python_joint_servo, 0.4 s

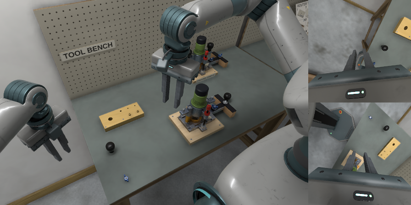R joints 118 13 -86 114 -62 89 -14, 416 33 295, 1 0 -100, 90 43 1, 32. L joints 102 71 -91 119 98 -97 -102, 487 406 170, 0 0 -100, 49 -87 0, 26. Torso joints 684. Base. Camera 38 309 761, 61 -34 -71, -49 -87 0
right.servo_j([2.053, 0.229, -1.498, 1.982, -1.079, 1.549, -0.252])
right.gripper.move(0.032)
left.servo_j([1.779, 1.234, -1.585, 2.073, 1.719, -1.697, -1.780])
left.gripper.move(0.026)
torso.move(0.684)
base.move(0.000, 0.000, 0.000)

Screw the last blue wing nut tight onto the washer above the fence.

right.servo_j([1.942, -0.034, -1.484, 1.841, -1.202, 1.538, -0.637])
left.servo_j([1.778, 1.233, -1.585, 2.074, 1.718, -1.696, -1.778])
